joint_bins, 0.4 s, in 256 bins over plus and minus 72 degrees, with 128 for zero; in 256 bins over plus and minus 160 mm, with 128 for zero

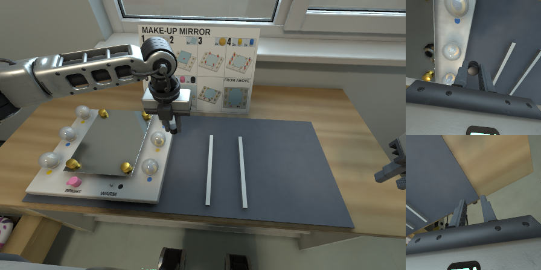R joints 96 94 -103 126 86 -85 49, 301 -384 155, 0 0 -100, -30 -95 0, 30. L joints 76 34 -84 101 -102 90 -113, 437 117 123, 1 0 -100, 2 -100 0, 23. Torso joints 402. Base. Head 5 52. Camera 115 6 508, 61 5 -79, 8 -100 0

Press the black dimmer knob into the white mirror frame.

128 128 128 128 128 128 128 70 123 160 129 161 127 126 132 3 128 128 128 128 128 128
